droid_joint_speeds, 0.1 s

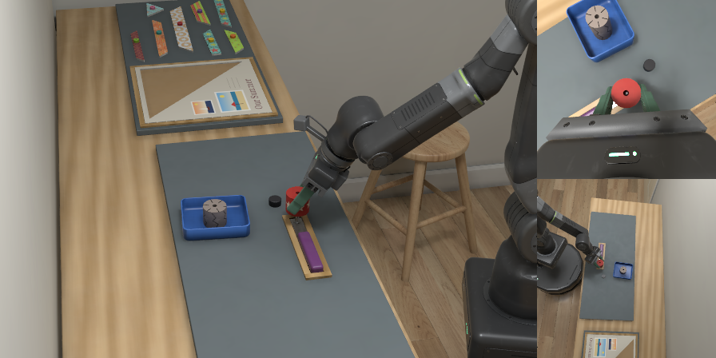R joints -9 17 111 -22 24 -145, 522 -21 72, 51 -7 -86, -14 -99 0, 44. Torso joints 349. Camera 406 1425 1047, 10 -84 -54, -99 -13 1

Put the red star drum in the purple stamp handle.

[0.03, 0.14, 0.17, -0.31, -0.29, 0.31, 0.69, 0.000]
